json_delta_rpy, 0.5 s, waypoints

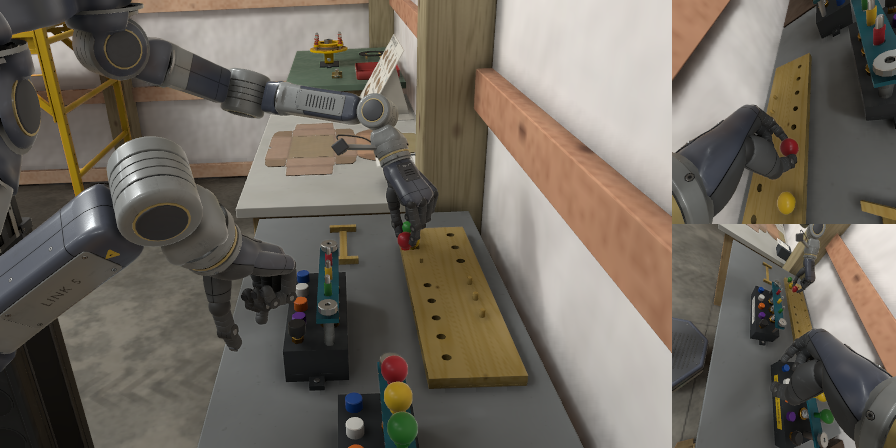R 364 -294 214, 0 0 -100, 47 88 0, 21, tips 15 22 124, 15 72 125, 6 43 74, -10 40 66, -21 39 60. L 586 158 90, 1 0 -100, -50 86 -1, 12, tips 17 -27 124, 15 -65 125, 7 -44 65, -10 -41 58, -21 -40 53. Base. Camera 481 -848 598, -2 90 -43, 100 1 -4

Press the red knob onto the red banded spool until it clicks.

{"right": {"position": {"x": -0.2, "y": -0.1, "z": 0.1}, "thumb": {"thumb_x": -0.1, "thumb_y": 0.1, "thumb_z": 0.1}, "index": {"index_x": -0.1, "index_y": -0.4, "index_z": 0.0}, "middle": {"middle_x": -0.1, "middle_y": 0.3, "middle_z": 0.0}, "ring": {"ring_x": 0.0, "ring_y": 0.2, "ring_z": 0.0}, "little": {"little_x": 0.2, "little_y": -0.1, "little_z": -0.5}}, "left": {"position": {"x": -69.7, "y": -66.9, "z": 59.1}, "rotation": {"roll": 0.1, "pitch": 0.4, "yaw": 0.0}, "grip": 0.00, "thumb": {"thumb_x": 1.1, "thumb_y": -27.0, "thumb_z": -9.0}, "index": {"index_x": 4.3, "index_y": 24.7, "index_z": -9.8}, "middle": {"middle_x": 0.0, "middle_y": -1.0, "middle_z": -2.1}, "ring": {"ring_x": -0.2, "ring_y": -1.4, "ring_z": -1.5}, "little": {"little_x": 0.2, "little_y": -0.6, "little_z": -0.9}}}
